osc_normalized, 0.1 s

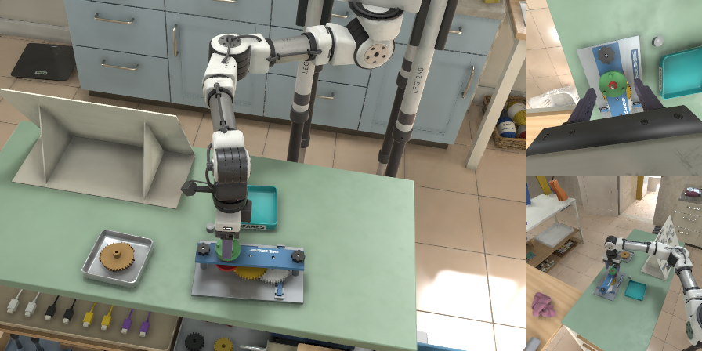R 781 -212 972, 0 -1 -100, -98 -19 0, 68. Base. Camera 1568 -24 2008, -69 -11 -72, -22 97 6

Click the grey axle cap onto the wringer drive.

[-0.110, -0.072, -0.002, 0.005, 0.003, 0.207, 0.23, 0.000, 0.000, 0.000]
